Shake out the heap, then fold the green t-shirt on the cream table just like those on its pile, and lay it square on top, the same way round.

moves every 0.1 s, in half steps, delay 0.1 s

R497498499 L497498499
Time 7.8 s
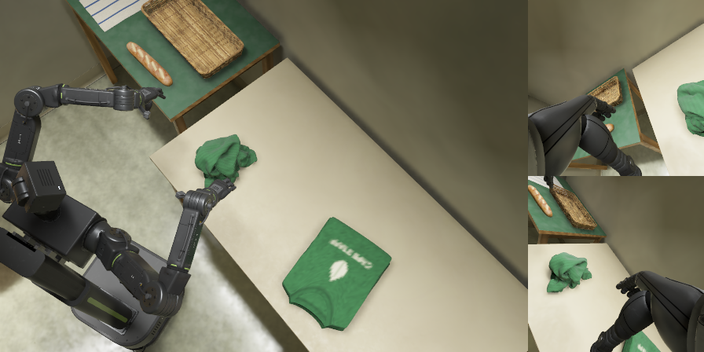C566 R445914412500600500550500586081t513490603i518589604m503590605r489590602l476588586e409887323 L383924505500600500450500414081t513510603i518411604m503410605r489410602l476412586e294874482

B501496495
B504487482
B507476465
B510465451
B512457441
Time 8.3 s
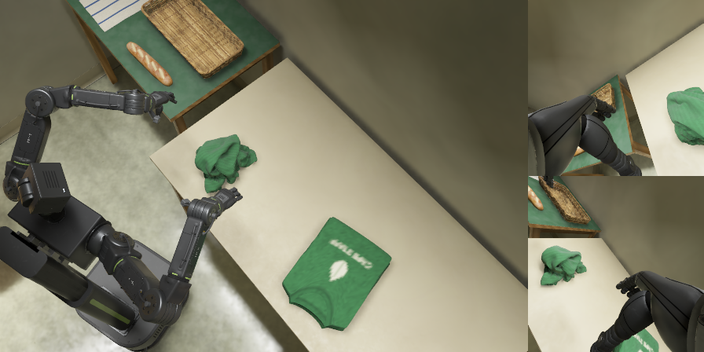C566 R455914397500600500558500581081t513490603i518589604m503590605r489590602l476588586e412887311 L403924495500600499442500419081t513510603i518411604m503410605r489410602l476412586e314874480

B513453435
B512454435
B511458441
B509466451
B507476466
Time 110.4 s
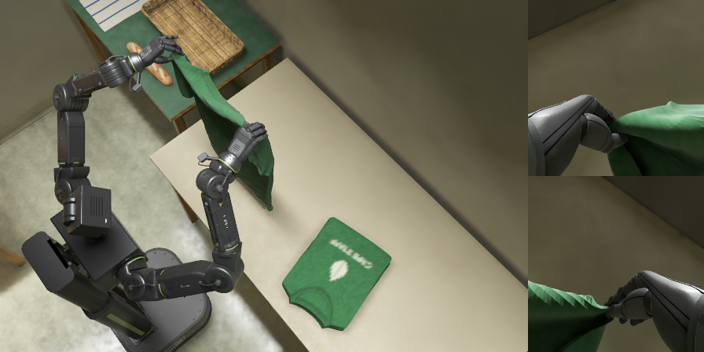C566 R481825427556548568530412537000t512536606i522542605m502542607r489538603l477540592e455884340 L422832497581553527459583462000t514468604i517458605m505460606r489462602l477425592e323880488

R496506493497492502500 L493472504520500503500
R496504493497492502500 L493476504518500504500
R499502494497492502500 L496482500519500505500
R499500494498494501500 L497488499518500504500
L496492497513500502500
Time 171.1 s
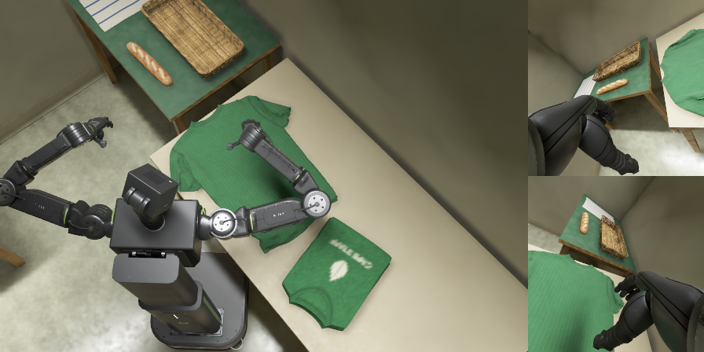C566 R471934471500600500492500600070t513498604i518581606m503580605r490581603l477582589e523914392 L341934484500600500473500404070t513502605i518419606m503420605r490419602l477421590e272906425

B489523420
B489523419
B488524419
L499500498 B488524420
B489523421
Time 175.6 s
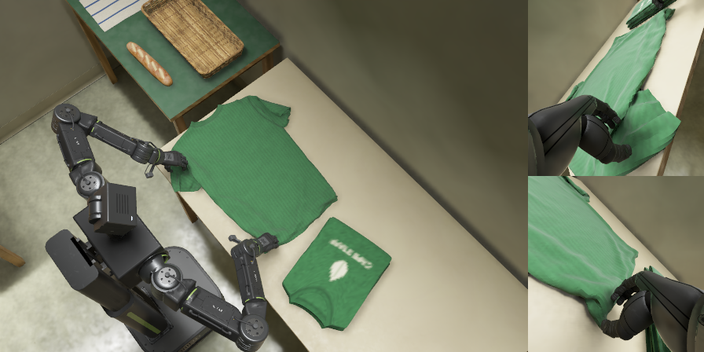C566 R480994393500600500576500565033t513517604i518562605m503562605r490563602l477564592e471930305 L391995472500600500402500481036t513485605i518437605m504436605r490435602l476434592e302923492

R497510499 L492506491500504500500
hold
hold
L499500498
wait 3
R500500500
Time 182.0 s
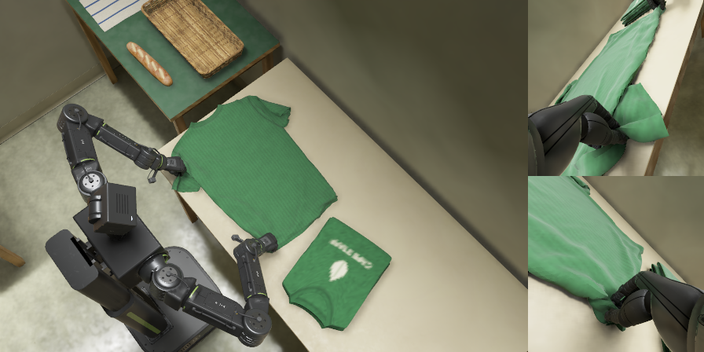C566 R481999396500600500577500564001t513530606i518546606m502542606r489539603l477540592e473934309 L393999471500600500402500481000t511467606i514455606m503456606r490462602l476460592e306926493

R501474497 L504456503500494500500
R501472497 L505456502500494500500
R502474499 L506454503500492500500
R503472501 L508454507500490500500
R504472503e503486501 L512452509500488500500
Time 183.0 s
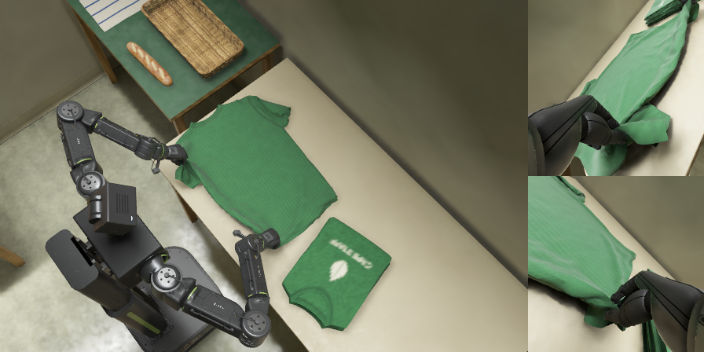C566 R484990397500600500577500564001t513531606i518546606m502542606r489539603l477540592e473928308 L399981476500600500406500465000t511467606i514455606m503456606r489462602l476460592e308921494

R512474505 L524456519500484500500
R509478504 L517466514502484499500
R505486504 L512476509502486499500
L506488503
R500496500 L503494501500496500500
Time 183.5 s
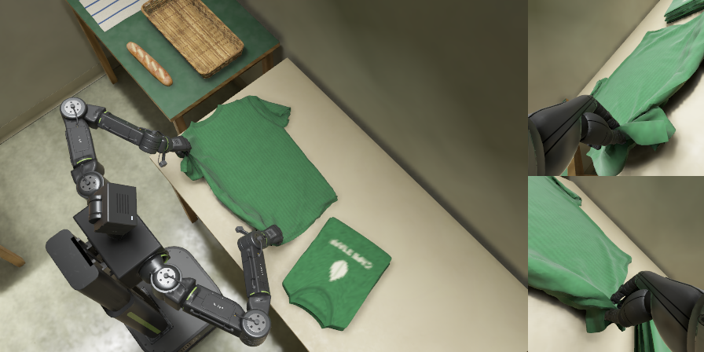C566 R487985398500600500577500564001t513531606i518546606m502542606r489539603l477540592e474927308 L404973479500600500411500455000t511467606i514455606m503456606r489462602l476460592e312919496

hold
hold
hold
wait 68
R501498502497500502500 L502498503499492503500e514490504
R504498503496500505500 L509498509496486505500
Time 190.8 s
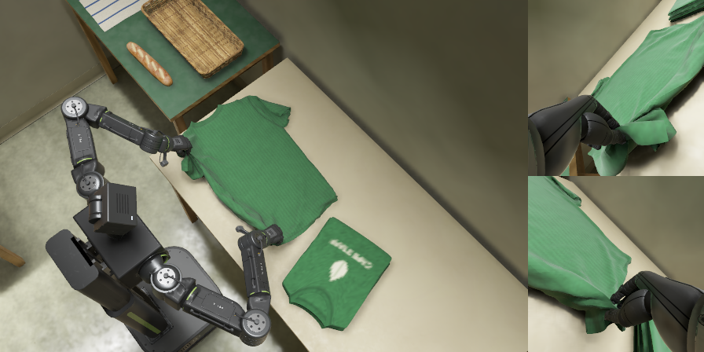C566 R487985398500600500577500564001t513531606i518546606m502542606r489539603l477540592e474927309 L404973480500600500411500454000t511467606i514455606m503456607r489462602l476460592e313919496

R508500507494500506500 L521498518495482507500
R510502510495500507500 L530500525495482507500
R514502513495500507500 L538498531495482507500
R517502514495500507500 L543498536495480507500
R517502514494500506500 L547498538497480506500
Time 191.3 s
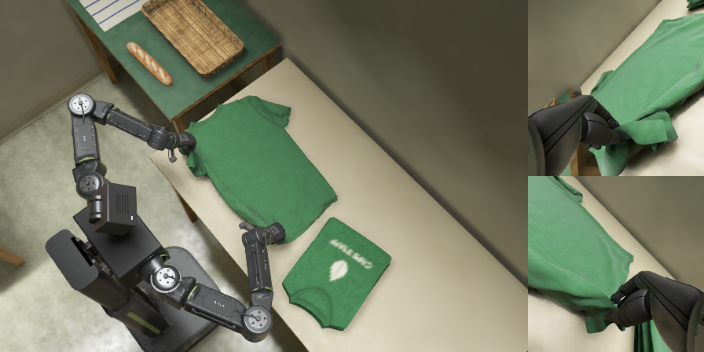C566 R489986400495600496577507564001t513531606i518546606m502542606r489539603l477540592e476927312 L410973484495600495419493442000t511467606i514455606m503456607r489462602l476460592e323916499

R517504514494500506500 L547498538497480506500
R517504514494500506500 L543498536497480506500e554490506
R515504515495500507500 L539500533494482506500e552486503
R514506513495500507500 L535504531494484506500e545492502
R513508511495500507500 L533508530494484506500e548496500
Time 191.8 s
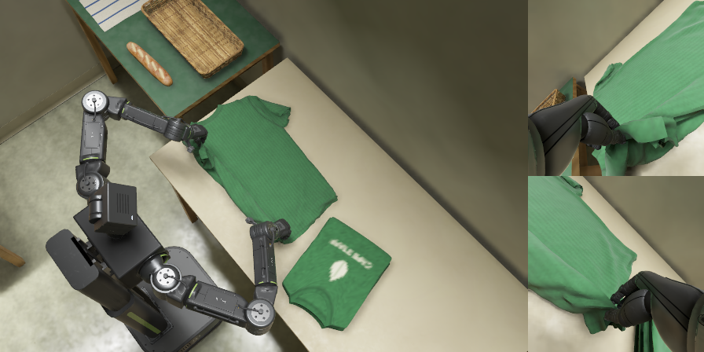C566 R493987404489599491576514563001t513531606i518546606m502542606r489539603l477540592e478927318 L420973493490599490429486431000t511467606i514455606m503456607r489462602l476460592e335914500

R513510511493500508500 L532518528492484507500
R513514511493500508500 L532528528492486507500
R513518511493500508500 L530538529492486507500
R513520511492500507500 L530542529492486507500
R513520511492500507500 L526546527492486507500
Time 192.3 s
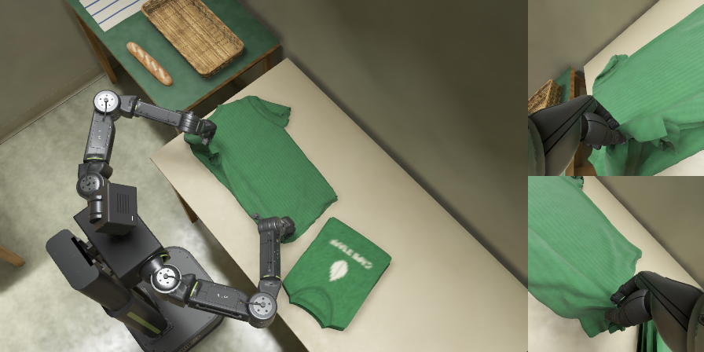C566 R496990406483598486575522563001t513531606i518545606m502542606r489539603l477540592e479928323 L427979499486597482438478425000t511467606i514455606m503456607r489462602l476460592e345916500

R510518510493500508500 L525546525491486505500
R509516509493500508500 L523542521493486504500
R507514508493500508500 L520536519494486506500
R506512506493500508500 L514528513492486507500
R505508504494500506500 L508520507492486507500
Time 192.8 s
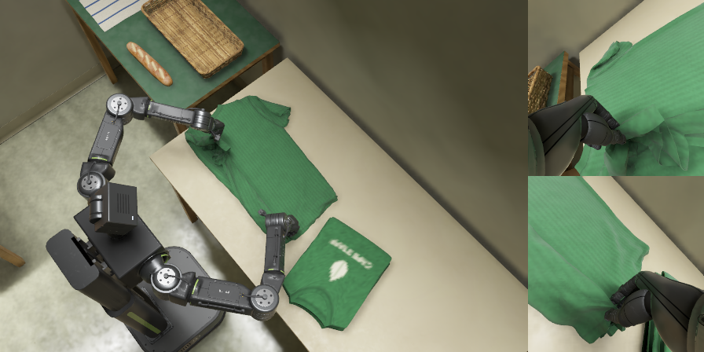C566 R499994408477595481573530561001t513531606i518545606m502542606r489539603l477540592e480930329 L433988504483595474448470420000t511467606i514455606m503456607r489462602l476460592e354921499

R503504501496500505500 L502510503
hold
R497498499
Re501496506
hold
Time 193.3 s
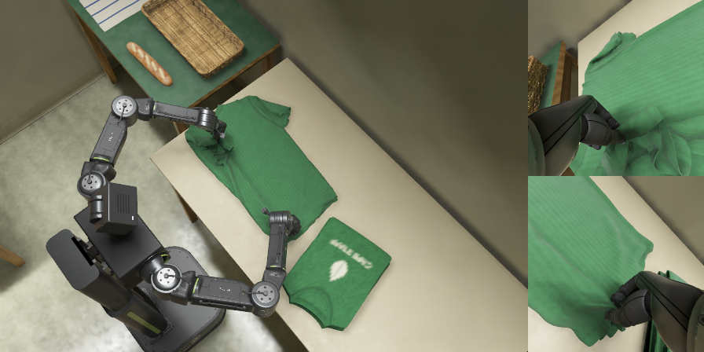C566 R499995408474594478572534560001t513531606i518545606m502542606r489539603l477540592e480930330 L433990505483594471453466419000t511467606i514455606m503456607r489462602l476460592e355921498

hold
hold
hold
R500502500497500504500 L501506502497498502500
R502506503493500508500 L505512504491498505500
R505512504491500509500 L507520508488498507500
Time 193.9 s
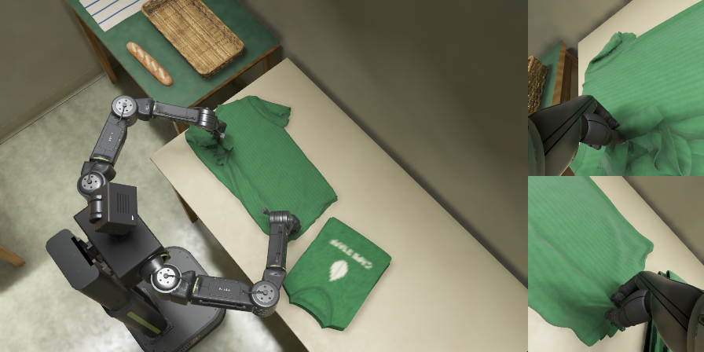C566 R499995409473594477572535560001t513531606i518545606m502542606r489539603l477540592e481930332 L434991505482594469453465419000t511467606i514455606m503456607r489462602l476460592e357922498

R507516505491500509500 L508524509487498505500
R507516505491500509500 L509526511488498507500
R507516505490500510500 L509526511490496506500
R506514506490500510500 L508522509490496506500
R505512504491500509500 L504520507490498506500
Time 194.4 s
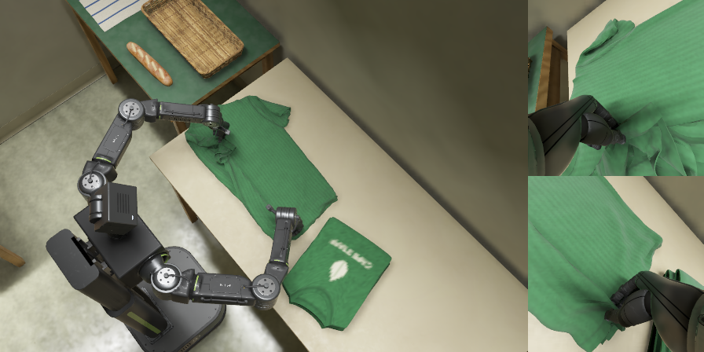C566 R501999410465589471568545557001t513531606i518545606m502542606r489539603l477540592e481931338 L436996507478589460457454422000t511467606i514455606m503456607r490462602l476460592e362926496

L503512505493498504500
R498502501
hold
R497498499500500500500
hold
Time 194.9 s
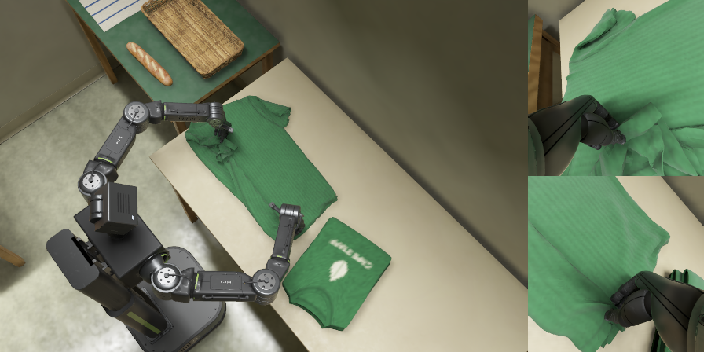C566 R501999410462587468567549556001t513530606i518545606m502542606r489539603l477540592e481932340 L437998508476587456459450424000t511467606i514455606m503456607r490462602l476460592e365928495

Rt502523491i498489496 Li502514495
Rt501516494i499495498m501498498r500504500l499504500 Lt503484494i503508497m500503497r499495501l499496501
Rt500501498i500505499m501509499r500509500l498511501 Lt502500498i503497499m500493498r500490501l499488501
Rt500491499i500513500m501515500r499517501l499519500 Lt501511499i503487500m500487500r499483500l500483500
Rt500488499i500513499m501514499r500516500l500515500 Lt501513499i501485500m500485500r500488500l500485500
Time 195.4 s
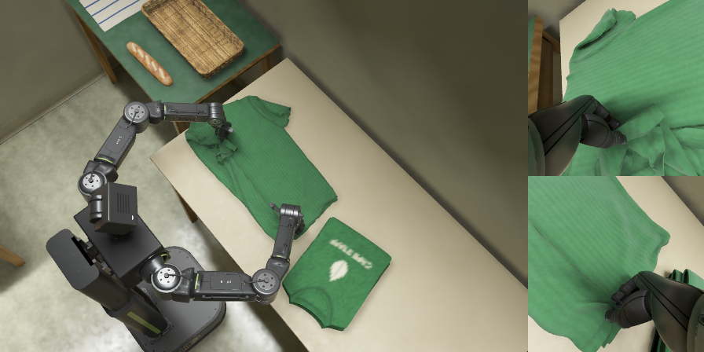C566 R501999410462587468567550556008t513530604i518550605m503550606r489548603l475550593e481932340 L437998508476587456459450423006t512469605i517452606m503450605r489452603l475449593e365928495

Rt500488500l501508499 Lt500512499i501487499m500490500r501492499l501491499
Rt500495500i500503500l502504499 Lt500505499i500495499m500496499r501494500l501495499
hold
Rt500499500i500501500m500502500r500503500l501504500 Lt500502500i500499500m500499500r500495500l501497500
R501492502t500494500i500506500m500507500r500508500l500508500 L498492501t500507500i500494500m500493500r500492500l501493500
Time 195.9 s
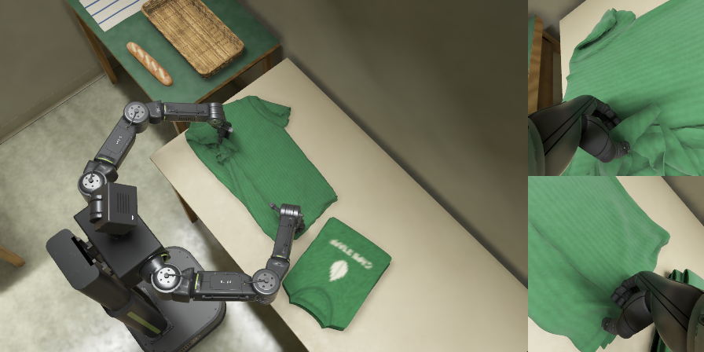C566 R501999410462587468567550556027t513519604i518559605m504559605r489559602l477561592e481932340 L437998508477587456459450423027t513480604i517441605m503441605r490441602l477439591e365928495

R505484504 L501484506
R508476507t500495500e502484512 L503476510l500495500
R509472509i500502500e504478519 L505472513
R512468509e504472519 L506468515
R513466511e503476521 L508466514
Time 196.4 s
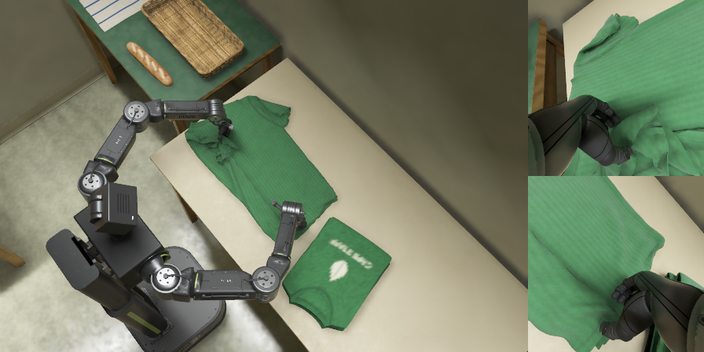C566 R503996412462587468567550556040t513513604i518565605m504566605r489566602l477567592e482928342 L438994510476587456459450423040t513487604i517435605m503434605r490434602l477432592e365926495

R511466512500500500500e502478520 L508466514e515482494
R510468510e502480520 L507468512e519478494
R509472509e501480518 L505472513e519478494
R508476507e500482516 L503476510e516484496
R505484504 L501484506e511488496
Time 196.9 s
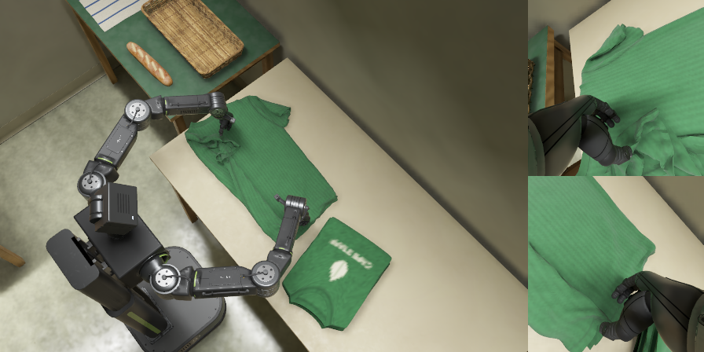C566 R506989414462587468567550556040t513513604i518566605m504566605r489566602l477567592e482923345 L439987514477587456459450424040t513487604i517435605m503434605r490434602l477432592e368921494

hold
hold
hold
L498498497503514496500t500502500i500498500m500498500r500498500l500498500
L499496494504528491500
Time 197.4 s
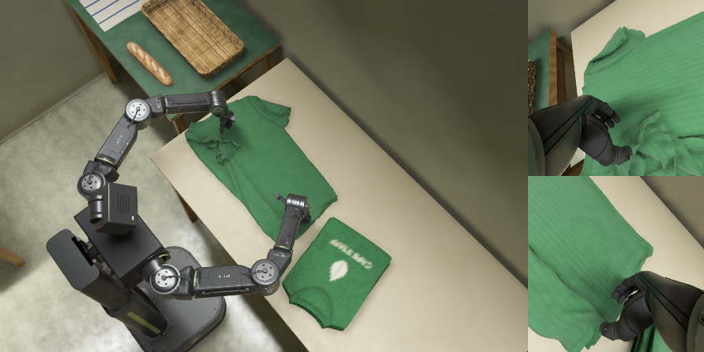C566 R507988415462587468567550556040t513513604i518566605m504566605r489566602l477567592e482923346 L440987514476587457457451424041t513487604i517434605m503434605r490434602l477432592e368920494

L499496489505540488500
L497496486507542487500
L495496482507542487500
L495494480507540487500
L496492477507540487500
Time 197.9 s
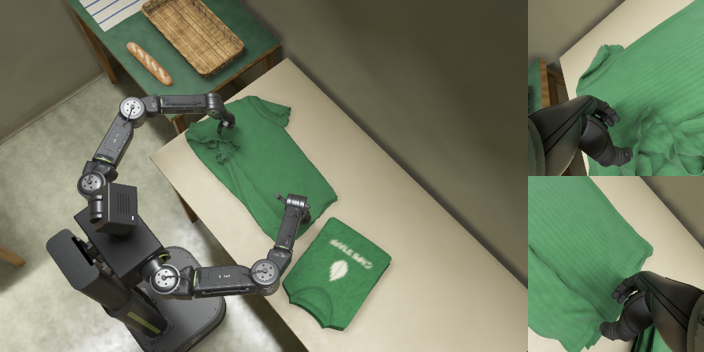C566 R506988415462587468567550556040t513513604i518566605m504566605r489566602l477567592e482923346 L439986511473591469432459439043t513488604i517433605m503432605r490432602l477430592e362920497

L495492475507542487500
L493494472507542487500
L493494472507542487500
L492494470507540487500e476498506
L494494469507540487500
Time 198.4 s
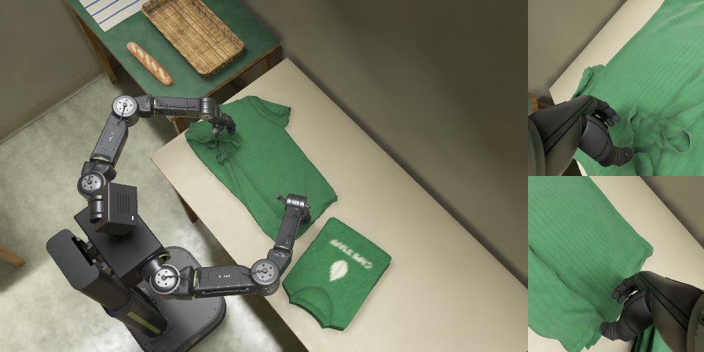C566 R506988415462587468567550556040t513513604i518566605m504566605r489566602l477567592e482923346 L439985506474595484412470463043t513488604i517433605m503432605r490432602l477430592e355921498

L494494469507540487500
L493494467506542485500
L491494468504542486500
L491494471505542488500
L492496473507542487500
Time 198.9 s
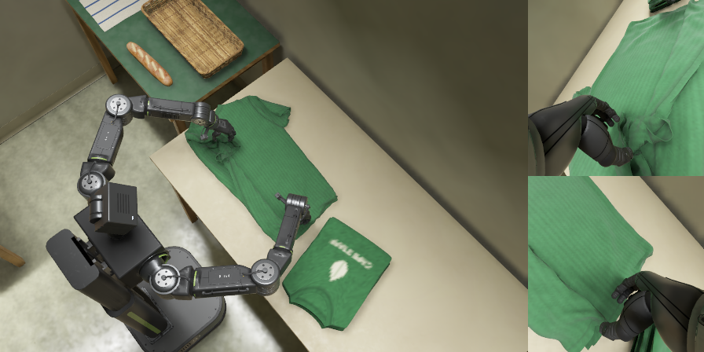C566 R506988415462587468567550556040t513513604i518566605m504566605r489566602l477567592e482923346 L438984500481598495402481492043t513488604i517433605m503432605r490432602l477430592e350921500

L492498473507540487500
L492500473503540489500
L492500473500540491500
L491504471497540490500e491510500
L488506470495538491500
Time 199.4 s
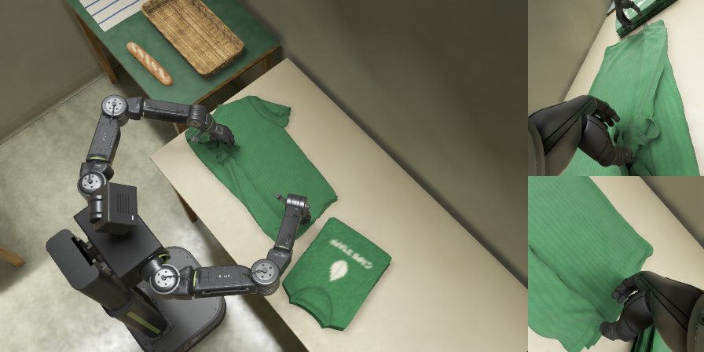C566 R506988415462587468567550556040t513513604i518566605m504566605r489566602l477567592e482923346 L436984494489599502403489522043t513488604i517433605m503432605r490432602l477430592e346924500

L488510470495538491500
L488512470495540491500
L490514474495540491500
L489514476496540493500
L492516482498538492500
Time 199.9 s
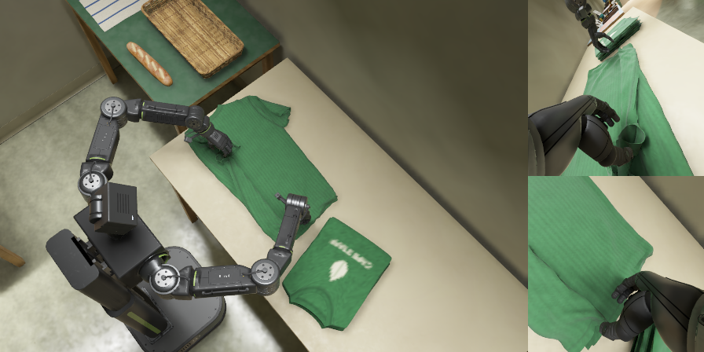C566 R506988415462587468567550556040t513513604i518566605m504566605r489566602l477567592e482923346 L434987488496600501414496551043t513488604i517433605m503432605r490432602l477430592e344928500

L492518486496536493500
L496522493497526495500
L498528497
L499534498
L497538499
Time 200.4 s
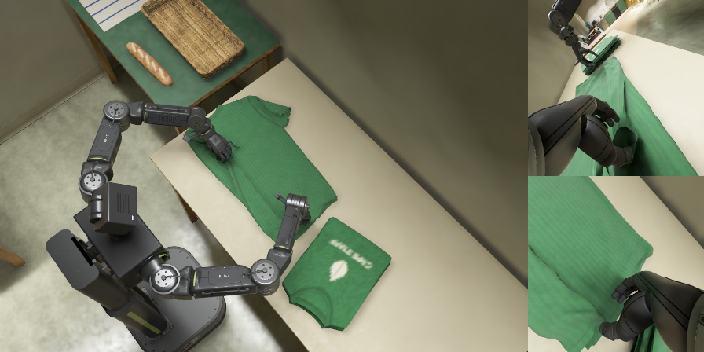C566 R506988415462587468567550556040t513513604i518566605m504566605r489566602l477567592e482923346 L434993487500600500424500565043t513488604i517433605m503432605r490432602l477430592e346933499

L497534499e510512497
L496526497e508506498
L499514498
hold
hold
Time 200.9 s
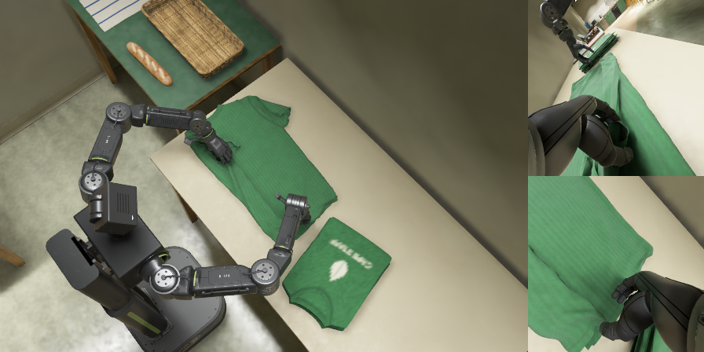C566 R506988415462587468567550556040t513513604i518566605m504566605r489566602l477567592e482923346 L434998487500600500424500565043t513488604i517433605m503432605r490432602l477430592e347934499

Lt500497500i500502500m500502500r500503500l500503500
Lt500495500i500505500m500505500r500505500l500505500
Lr500505500l500505500
Lt500496500i500505500m500504500r500505500l500505500
Lt500497500i500504500m500504500r500505500l500505500
Lt500497500i500504500m500504500r500505500l500505500
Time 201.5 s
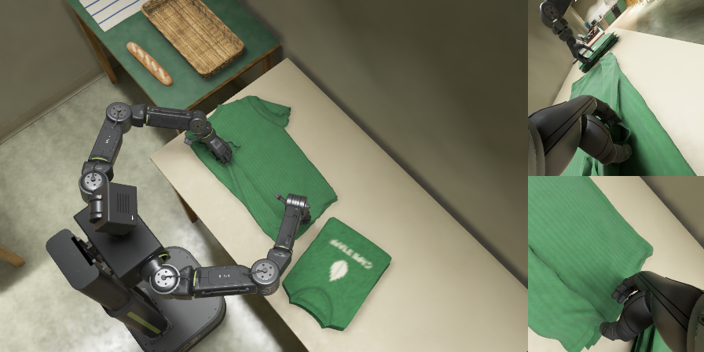C566 R506988415462587468567550556040t513513604i518566605m504566605r489566602l477567592e482923346 L434998487500600500424500565033t513483604i517439605m503437605r490439602l477437592e347934499

Lt500497500i500504500m500504500r500505500l500505500
Lt500497500i500504500m500504500r500505500l500505500
Lt500497500i500504500m500504500r500505500l500505500
Lt500497500i500504500m500504500r500505500l500505500
Lt500496500i500504500m500504500r500505500l500505500
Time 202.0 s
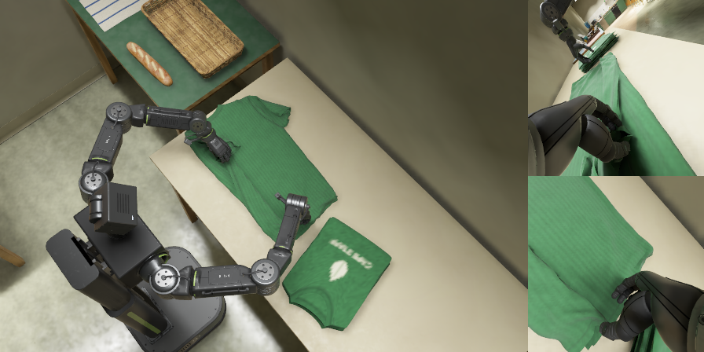C566 R506988415462587468567550556040t513513604i518566605m504566605r489566602l477567592e482923346 L434998487500600500424500565022t513479604i517445605m503444605r490446602l477445592e347934499

Li500504500m500504500r500505500l500505500
Lt500496500i500504500m500504500r500505500l500505500
Lt500496500i500504500m500504500r500505500l500505500
Lt500496500i500504500m500504500r500505500l500505500
Lt500496500i500504500m500504500r500506500l500505500
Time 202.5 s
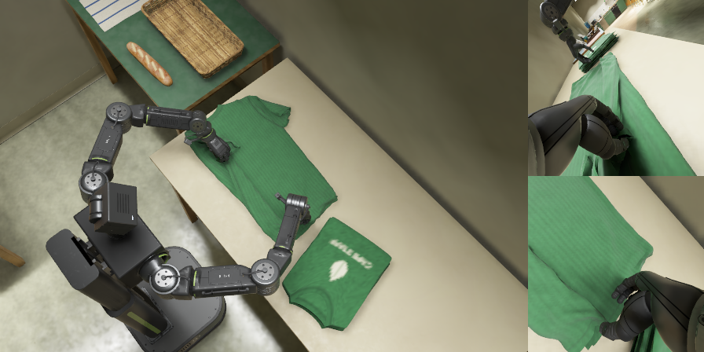C566 R506988415462587468567550556040t513513604i518566605m504566605r489566602l477567592e482923346 L434998487500600500424500565011t513474604i517451605m503450605r490454602l476453592e347934499

Lt500496500i500505500m500505500r500506500l501505500
Lt500496500i500505500m500505500r500505500l501505500
Lt500496500i500505500m500505500
Lt500496500i500505499m500505500
Lt499495500i500506498m500505500
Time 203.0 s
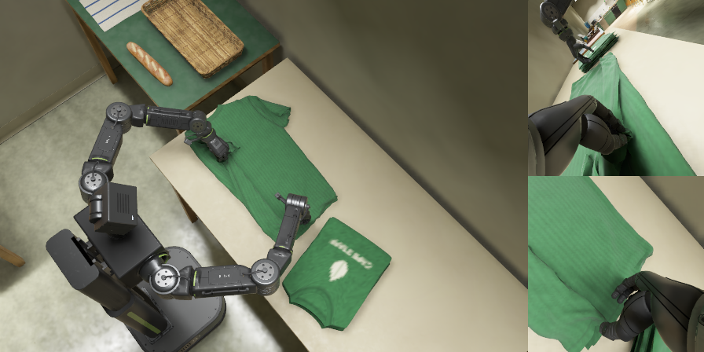C566 R506988415462587468567550556040t513513604i518566605m504566605r489566602l477567592e482923346 L434998487500600500424500565000t513469605i517456606m503457605r490461603l477459592e347934499

Lt500494500m500505500
Lt500493500
Lt501490497m501503498
Lt502482493i499509497m501506497
Lt503477490i498512495m501508496
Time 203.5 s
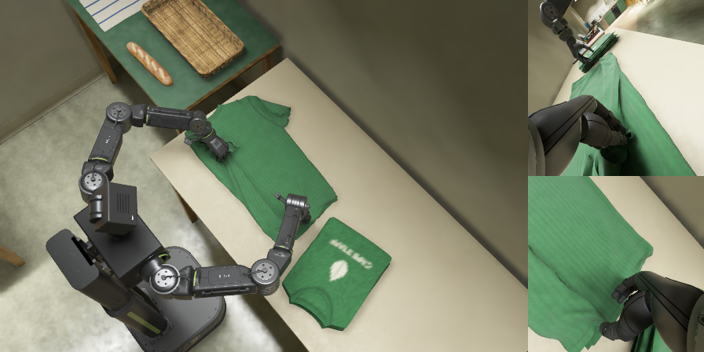C566 R506988415462587468567550556040t513513604i518566605m504566605r489566602l477567592e482923346 L434998487500600500424500565000t512468606i518458605m503459606r490461603l477460592e347934499

hold
hold
hold
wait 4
L501496497500496500500
L503490498500494500500
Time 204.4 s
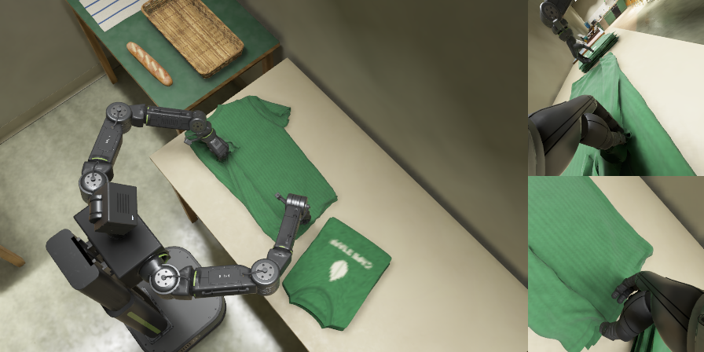C566 R506988415462587468567550556040t513513604i518566605m504566605r489566602l477567592e482923346 L434998487500600500423500564000t511467605i514457605m502460606r490461603l477460592e347934499

L509482500500492500500
L513476502500492500500
L520470503499490498500
L523468503499490498500
L525468504500490500500
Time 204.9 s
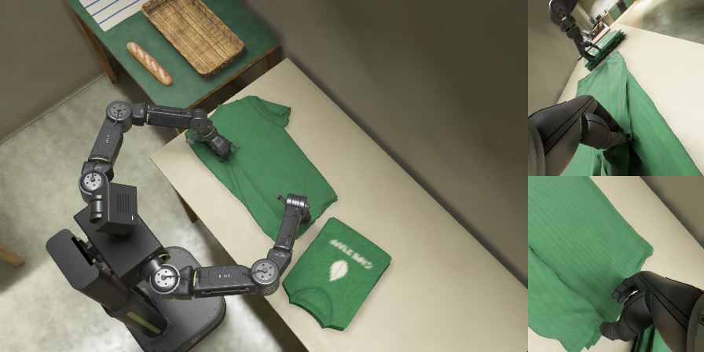C566 R506988415462587468567550556040t513513604i518566605m504566605r489566602l477567592e482923346 L437993487500600499419500559000t511467605i514457605m502460606r490462603l477460592e348932499

L527470503502492499500
L529476502502492499500
L529482502502490499500
L530490504500488500500
L532496505500486500500
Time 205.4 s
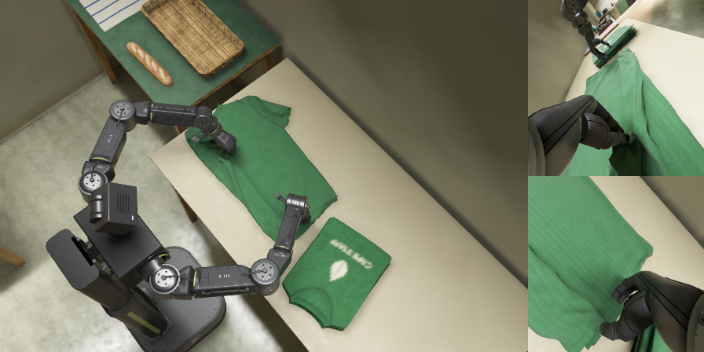C566 R506988415462587468567550556040t513513604i518566605m504566605r489566602l477567592e482923346 L444989488500600500415500553000t511467605i514457605m502460606r490462603l477460592e353930498

L536502507500484500500
L541504507502484499500
L545506507502484499500
L547508506502484499500e549500486
L547508506499484498500
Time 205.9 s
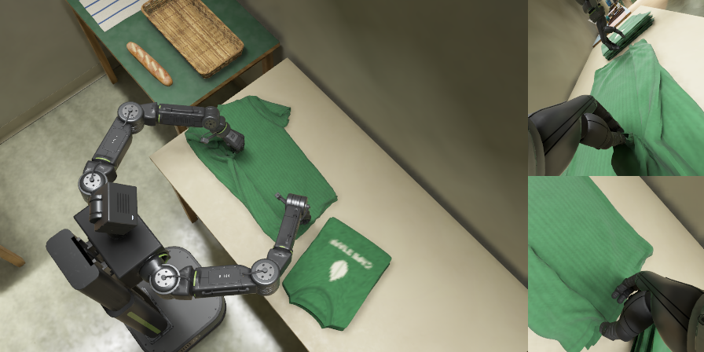C566 R506988415462587468567550556040t513513604i518566605m504566605r489566602l477567592e482923346 L454990490500600500409500542000t511467605i514457605m502461606r490462603l477460592e361931496

L544506505499484498500
L538506506502484499500
L532506505502484499500
L525504504502484499500
L517502502502486499500
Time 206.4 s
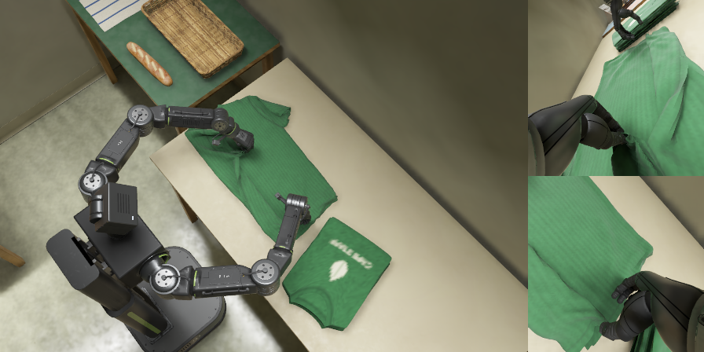C566 R507988415462587468567550556040t513513604i518566605m504566605r489566602l477567592e482923346 L462992492500600500405500531000t511467605i514457605m502461606r490462603l477460592e369931493

L508500502502490499500
hold
L499498498499498498500
hold
hold
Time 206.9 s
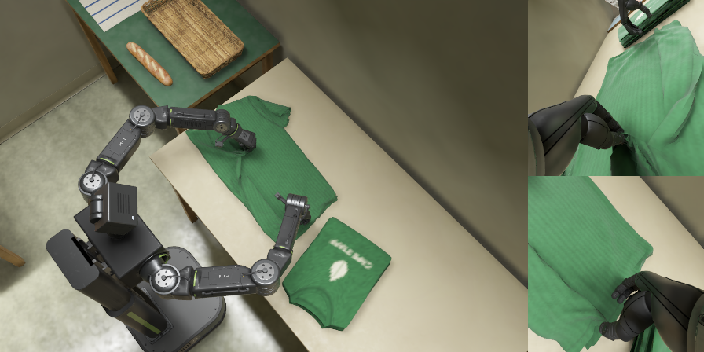C566 R507988415462587468567550556040t513513604i518566605m504566605r489566602l477567592e482923346 L464992492500600500404500527000t511467605i514457605m502461606r490462603l477460592e369931493

hold
hold
R494498497505500493500t500503500i500497500m500498500r500497500l500497500
R489498492511500487500t500505500i500495500m500495500r500495500l500495500
R483498486517500481500t500505500i500495500r500494500l500495500
R478500480518500479500t500501500i500499500m499500500 L496498497
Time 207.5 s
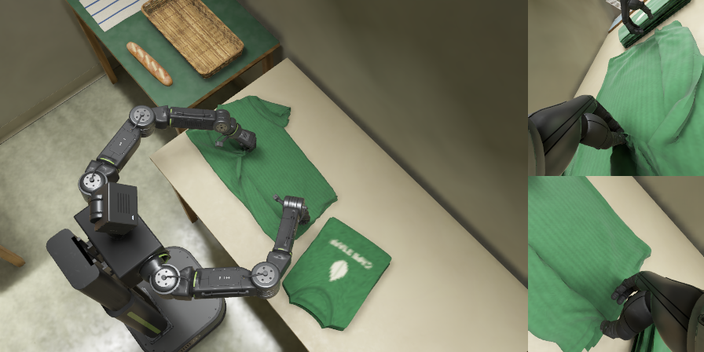C566 R505989414468591473570542558032t513517604i518561605m504562605r489562602l477563592e482922341 L464992492501600500404501527000t511467605i514457605m502461606r490462603l477460592e369931493

R471502477518500479500t500505499i500497499m500499500
R466506476516500480500t500501500i500499500m500498500
R462508473517500481500t500504500i500498500m500499500
R460508470517500481500t501509498i500495499m500497499
R460508470517500481500t500502500i500499500m500499500
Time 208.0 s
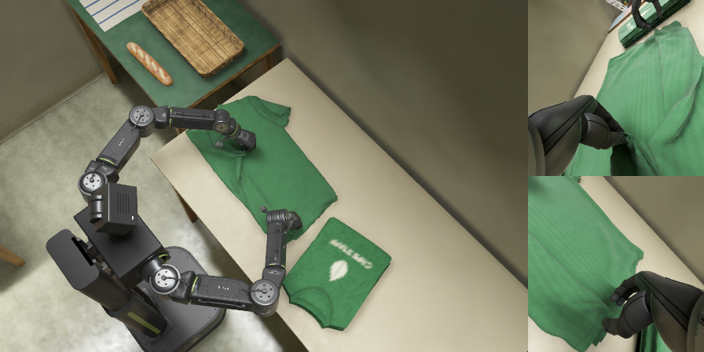C566 R499990409483597485575522562024t513522604i518558605m503560605r489560602l477562592e480923327 L464992492501600500404501527000t511467605i514457605m502461606r490462603l477460592e369931493

R459510472517500481500t499497501i500502501
R462512473517500481500t499494501i500503501
R466512476517500481500
R472512479517500481500
R477512483517500481500
